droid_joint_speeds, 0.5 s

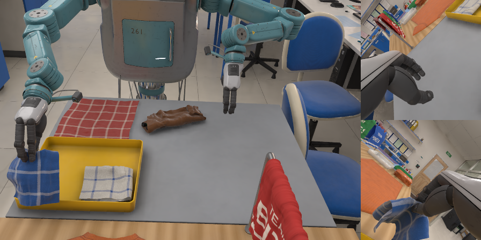R joints 89 19 -87 44 21 -28 68, 825 -204 182, 57 0 -82, 82 0 57, 0, tips 14 35 125, 21 49 125, 5 48 126. L joints 67 71 -65 130 45 -72 63, 471 283 123, 2 0 -100, -100 -1 -2, 40, tips 15 -19 124, 21 -74 125, 4 -74 125. Torso joints 270. Base. Camera 1394 117 685, -83 2 -56, -1 100 5

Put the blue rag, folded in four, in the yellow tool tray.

[-0.10, -0.04, 0.05, -0.09, -0.17, 0.07, 0.09, 1.00, 0.000, 0.000, 0.000, 0.000, 0.000, 0.000, 0.000, 0.000, 0.000, 0.00, 0.00, 0.00, 0.00, 0.00, 0.00, 0.00, 0.59, 0.000, 0.000, 0.000, 0.000, 0.000, 0.000, 0.000, 0.000, 0.000, 0.000, 0.000, 0.000, 0.000]
